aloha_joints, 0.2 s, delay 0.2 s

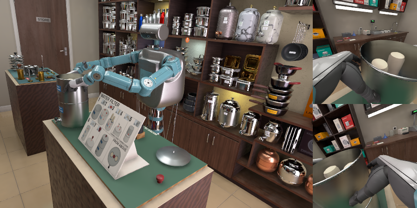R joints 77 29 -74 69 -91 27 -128, 662 -45 255, 4 85 -52, 100 -5 0, 72, tips 15 -11 123, 15 108 123, 6 44 74. L joints 69 23 -42 64 -111 58 -148, 670 108 256, -1 -66 -75, -100 5 -2, 74, tips 15 13 122, 15 -108 122, 6 -44 75. Torso joints 381. Base. Camera 896 1358 632, -52 -79 -34, -85 52 7
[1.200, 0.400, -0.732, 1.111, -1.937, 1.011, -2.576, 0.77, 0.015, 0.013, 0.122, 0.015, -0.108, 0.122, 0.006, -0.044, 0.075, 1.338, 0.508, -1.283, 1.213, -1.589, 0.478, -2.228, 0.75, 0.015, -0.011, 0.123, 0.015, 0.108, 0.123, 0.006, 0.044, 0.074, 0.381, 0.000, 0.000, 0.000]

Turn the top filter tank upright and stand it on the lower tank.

[1.193, 0.408, -0.740, 1.162, -1.961, 1.012, -2.509, 0.61, 0.020, 0.008, 0.123, 0.018, -0.090, 0.127, 0.006, -0.044, 0.075, 1.341, 0.483, -1.264, 1.179, -1.546, 0.492, -2.289, 0.60, 0.022, 0.008, 0.127, 0.017, 0.106, 0.123, 0.006, 0.044, 0.074, 0.381, 0.000, 0.000, 0.000]
